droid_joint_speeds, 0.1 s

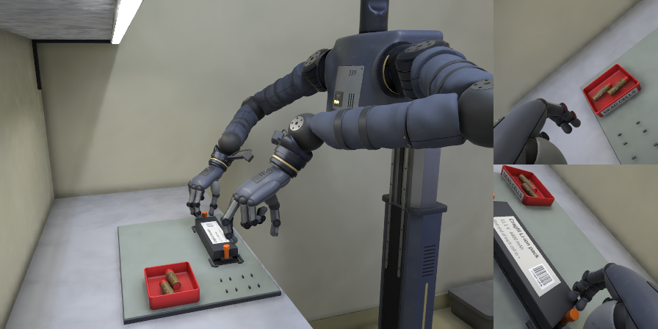R joints 44 58 -76 118 26 -46 51, 468 -187 57, 5 6 -100, 91 41 8, 29, tips 15 26 124, 23 73 125, 6 68 125, -10 41 63, -21 39 57. L joints 67 67 -87 129 36 -67 74, 464 224 154, 0 0 -100, -100 1 0, 70, tips 15 -4 124, 24 -89 126, 7 -89 125, -10 -40 66, -21 -39 60. Torso joints 794. Base. Camera 716 955 477, -30 -92 -23, -95 31 -1

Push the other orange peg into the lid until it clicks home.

[0.11, 0.06, 0.05, 0.15, 0.16, -0.14, -0.04, 0.70, 0.000, 0.000, 0.000, -0.006, -0.029, 0.009, 0.000, 0.000, 0.000, 0.000, 0.000, 0.000, 0.000, 0.000, 0.000, 0.00, 0.00, 0.00, 0.00, 0.00, 0.00, 0.00, 0.27, 0.000, 0.000, 0.000, 0.000, 0.000, 0.000, 0.000, 0.000, 0.000, 0.000, 0.000, 0.000, 0.000, 0.000, 0.000, 0.000, 0.000, 0.000, 0.00]
